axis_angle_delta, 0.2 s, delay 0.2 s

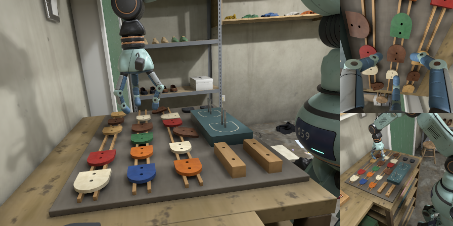R 545 -54 90, 0 0 -100, 93 -37 0, 70, tips 0 -43 147, 37 21 147, -38 22 147. Base. Camera 525 537 229, -10 -96 -28, -99 12 -7

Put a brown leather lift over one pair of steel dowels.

position: 0.0 0.0 0.2; rotation: 0.00 0.01 -1.00 2.8; gripper: 7.1; thumb: 0.0 -0.2 0.0; index: 0.2 0.1 0.0; middle: -0.1 0.1 0.0
base: 0.0 0.0 0.0
